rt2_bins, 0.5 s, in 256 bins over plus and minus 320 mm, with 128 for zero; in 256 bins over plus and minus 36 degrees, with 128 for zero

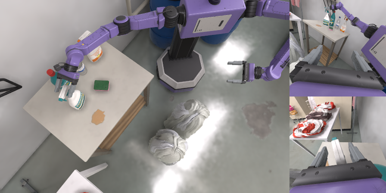R 462 -880 257, 78 -46 -42, -51 -86 -1, 67. L 448 35 201, -25 -95 -21, -97 23 13, 94. Camera 795 -492 1223, -25 3 -97, 13 99 0

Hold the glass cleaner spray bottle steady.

0 129 127 127 128 128 128 73 128 128 128 128 128 128 0
